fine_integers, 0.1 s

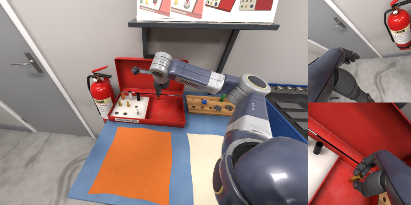R 545 -252 977, 0 0 -100, 86 -51 0, 8, tips 15 35 124, 24 58 125, 6 57 125, -10 43 56, -22 42 51. L 495 320 1177, 0 0 -100, -100 0 0, 96, tips 15 12 123, 21 -106 124, 4 -106 125, -13 -107 122, -28 -104 102. Base. Head -24 42. Camera 110 -34 1352, 68 -30 -67, -41 -91 0
54515,-25240,97750,27277,15580,-66,755,1464,3486,12381,2379,5809,12535,648,5673,12480,-1013,4262,5575,-2179,4185,5072,49461,32028,117723,22204,-22188,-29,9600,1505,1199,12309,2109,-10566,12423,400,-10620,12530,-1254,-10690,12154,-2814,-10437,10222,0,0,0,-4177,7346

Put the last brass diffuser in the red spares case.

56665,-20751,97769,27274,15582,-39,0,1580,4702,11988,2213,5065,12259,623,5187,12275,-1029,4286,5544,-2137,4184,5071,49464,32039,117730,22203,-22199,-31,9600,1505,1199,12309,2109,-10566,12423,400,-10620,12530,-1254,-10690,12154,-2814,-10437,10222,17,3,2,-4171,7348
